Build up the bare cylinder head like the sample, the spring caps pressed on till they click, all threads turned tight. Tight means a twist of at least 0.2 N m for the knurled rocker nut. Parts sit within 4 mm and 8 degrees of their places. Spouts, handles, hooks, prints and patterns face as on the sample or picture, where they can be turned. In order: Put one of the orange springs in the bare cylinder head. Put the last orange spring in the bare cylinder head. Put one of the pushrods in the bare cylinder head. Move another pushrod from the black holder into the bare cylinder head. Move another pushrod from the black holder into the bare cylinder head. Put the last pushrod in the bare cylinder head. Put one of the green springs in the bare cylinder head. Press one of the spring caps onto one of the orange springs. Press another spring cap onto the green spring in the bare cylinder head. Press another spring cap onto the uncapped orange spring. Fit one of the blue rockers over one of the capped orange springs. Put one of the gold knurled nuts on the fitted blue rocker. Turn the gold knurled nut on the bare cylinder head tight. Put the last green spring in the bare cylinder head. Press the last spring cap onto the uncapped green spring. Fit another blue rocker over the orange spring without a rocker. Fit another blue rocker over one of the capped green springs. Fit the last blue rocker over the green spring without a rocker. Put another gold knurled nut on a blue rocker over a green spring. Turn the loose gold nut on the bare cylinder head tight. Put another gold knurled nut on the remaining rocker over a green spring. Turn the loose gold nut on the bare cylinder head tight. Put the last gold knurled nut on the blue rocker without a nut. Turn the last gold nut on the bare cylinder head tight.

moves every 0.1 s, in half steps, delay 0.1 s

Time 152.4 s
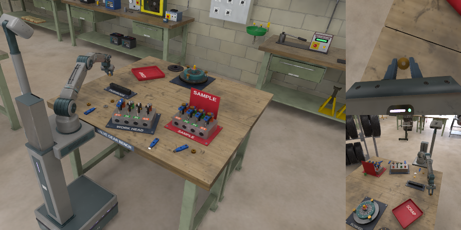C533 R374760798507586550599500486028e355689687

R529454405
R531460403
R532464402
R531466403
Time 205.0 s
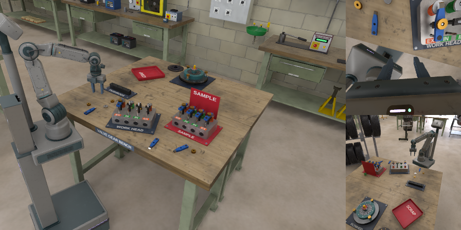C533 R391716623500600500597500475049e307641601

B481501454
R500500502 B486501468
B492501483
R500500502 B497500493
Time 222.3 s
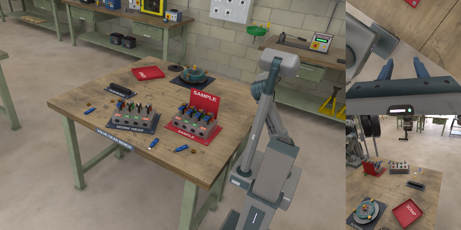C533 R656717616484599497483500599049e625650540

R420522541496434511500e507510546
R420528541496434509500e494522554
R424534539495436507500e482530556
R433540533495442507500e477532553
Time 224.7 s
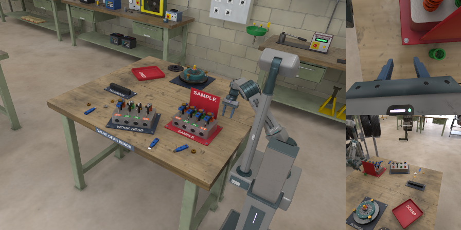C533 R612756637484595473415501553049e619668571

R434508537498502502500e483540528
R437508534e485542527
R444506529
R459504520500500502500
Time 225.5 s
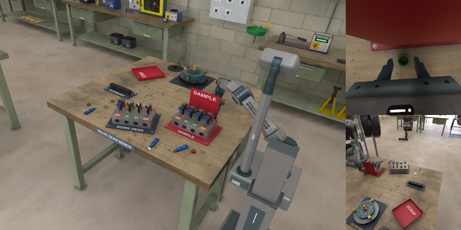C533 R591758648482594471416500554049e614681580

hold
R500510498
R498522498
R498534498
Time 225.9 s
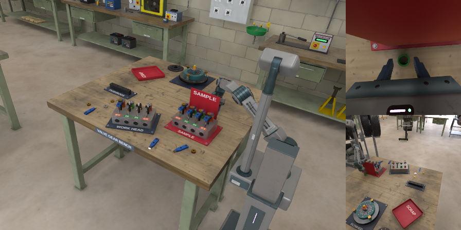C533 R592759648482594471416500554049e614681580

R500538500
R502530500e490514502
R502520498
R500510498
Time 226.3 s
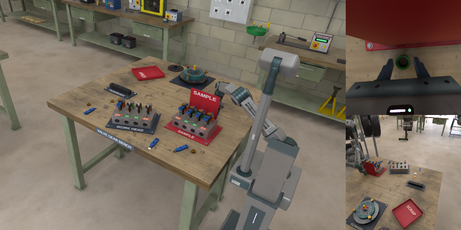C533 R591766648482594471416500554049e613684581

hold
hold
hold
hold
hold
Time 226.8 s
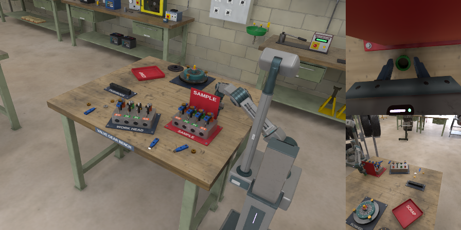C533 R591767648482594471416500554049e612685581

R500500500502500500474
hold
R500500500500500500500
R502500500
Re509494502
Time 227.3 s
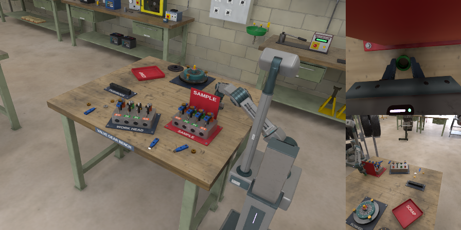C533 R591767648482594472416500554034e612685581

Re524484510
Re536478516
R500500500e540476517
Re540480517
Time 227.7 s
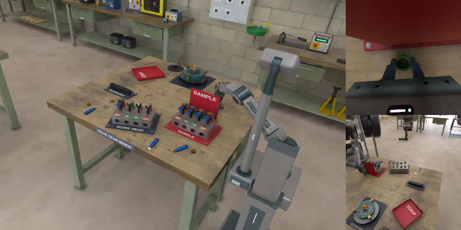C533 R591767648482594472416500554034e617682583

Re540482517
Re540484517
Re540488519
R500500498e540490519
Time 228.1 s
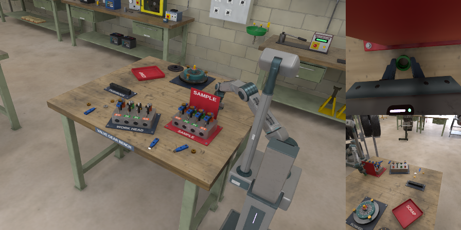C533 R591767648482594472416500554034e625678587

R500492500e533490514
R503474504
R507458505500504500500
R511450502500508500500
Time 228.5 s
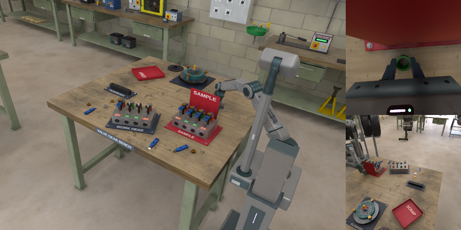C533 R592765648482594472416500554034e632675589

R524452496500512500500
R545460481500516500500
R565466469500526500500
R578466461500538500500
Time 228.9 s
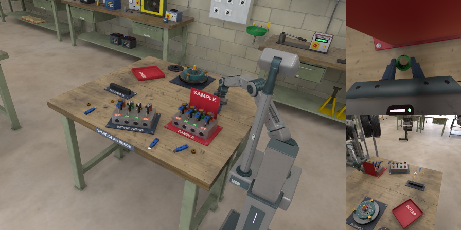C533 R597755647480594474421500561034e637668585

R586464457500546500500e545432435
R587464455500554500500e544436429
R585464455498560498500
R586466459498564498500
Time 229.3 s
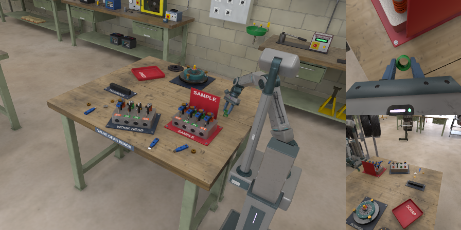C533 R615748638471594483447499585034e647653571

R582468462500566500500
R578470463500566500500
R578472463500566498500
R579476465500568498500
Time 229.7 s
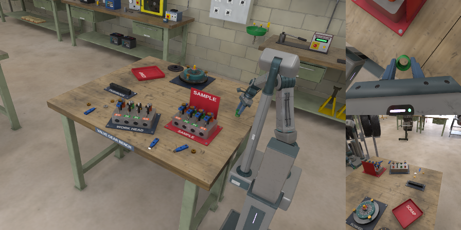C533 R633741629466594498494500600034e658642554

R577478465500568498500
R579480465500566498500
R579480465500566498500
R580480462500568500500
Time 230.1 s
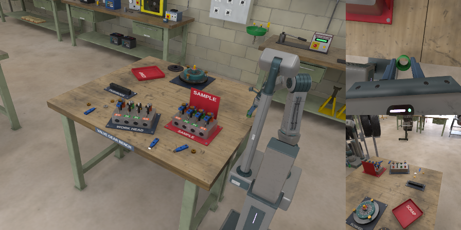C533 R651736622470594515544500590034e669637537

R582478462500568500500
R586476461500566498500
R588476459498566498500
R591476456498566498500e522508425
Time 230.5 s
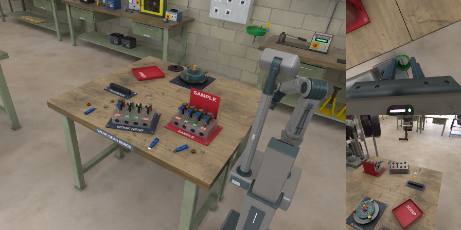C533 R669731613481594528582500557034e678636519

R595476454500564498500
R597476453500558500500
R597474453500550500500
R595474454498542498500
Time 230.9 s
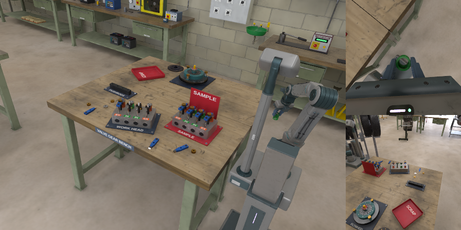C533 R690726603495594534599500513034e681638503

R591476454498532498500
R582478458500522498500
R567482465500512500500
R547488477
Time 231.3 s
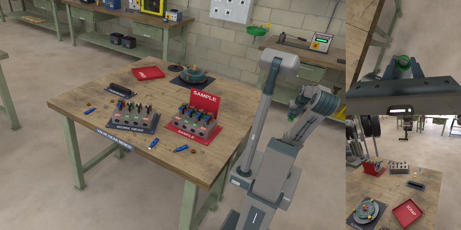C533 R709721593504594534599500488034e679640495

R526492487498502500500
R511496496
R502500500500500498500
hold
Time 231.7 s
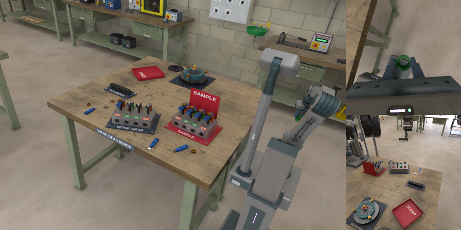C533 R716719590504594533599500485034e679640493

hold
B499500500
B494500500
B487500500
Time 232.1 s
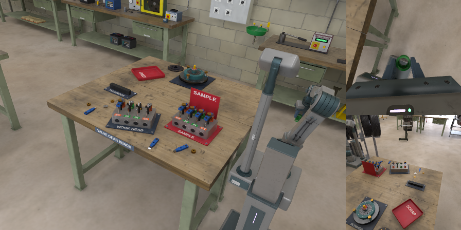C533 R716719590505594533599500485034e678640493

B479500501
B471500501
B464500502
B458500502
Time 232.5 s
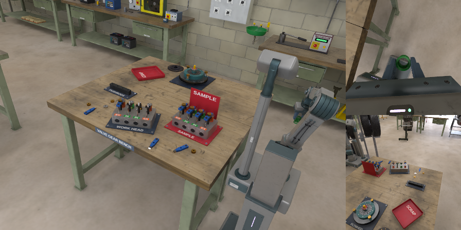C533 R711719583505594533599500486034e674640486

B453500502
B448500502
B443500503
B438500503
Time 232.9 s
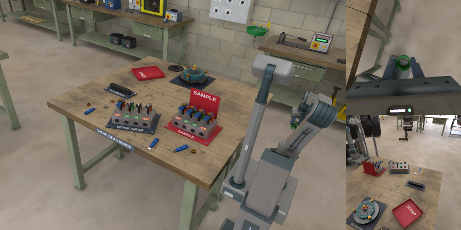C533 R698719564505594533599500486034e659640464

B435500503
B432500503
B430500504
B429499504
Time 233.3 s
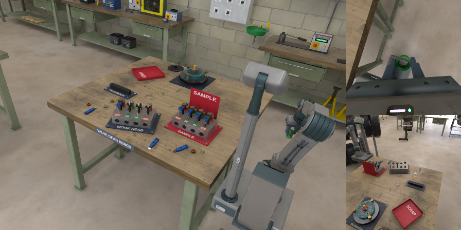C533 R683719543505594533599500487034e647640446

B429499504
B429500502
B430500501
B432500502
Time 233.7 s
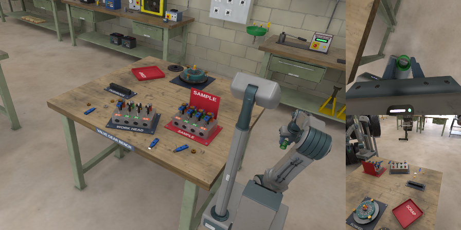C533 R665719518504594533599500488034e630640420

B435500503
B439500503
B443500503
B448500503
